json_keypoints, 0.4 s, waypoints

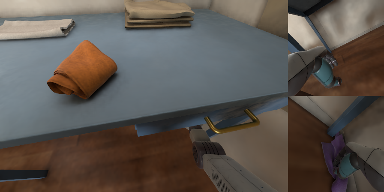R 909 -426 27, -6 -25 -97, 97 -26 0, 5, tips 22 49 151, 30 70 153, 6 78 154. L 195 541 342, 19 -6 -98, -95 -26 -17, 46, tips 21 -25 153, 30 -91 155, 6 -91 155. Base. Head 0 52. Camera 339 0 943, 62 0 -79, 0 -100 0
{"right": {"points": [916.4, -396.4, 142.8, 896.7, -423.3, 26.9, 920.7, -429.7, 26.9], "thumb": [22.3, 48.9, 151.0], "index": [29.9, 70.3, 152.8], "middle": [6.1, 78.0, 153.7]}, "left": {"points": [172.0, 548.1, 459.4, 163.7, 533.0, 336.2, 226.1, 549.8, 347.4], "thumb": [21.1, -24.9, 153.4], "index": [30.1, -90.9, 154.9], "middle": [5.9, -91.0, 155.0]}, "base": [0.0, 0.0, 0.000], "head": [0.001, 0.909]}

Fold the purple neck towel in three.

{"right": {"points": [914.7, -397.7, 138.7, 896.4, -424.8, 22.9, 915.8, -430.0, 22.7], "thumb": [23.4, 62.9, 146.2], "index": [29.3, 61.2, 150.2], "middle": [6.1, 70.8, 152.0]}, "left": {"points": [172.2, 548.0, 459.4, 163.8, 532.9, 336.2, 226.3, 549.8, 347.4], "thumb": [21.3, -25.5, 153.4]}, "base": [0.0, 0.1, 0.000], "head": [0.003, 0.909]}
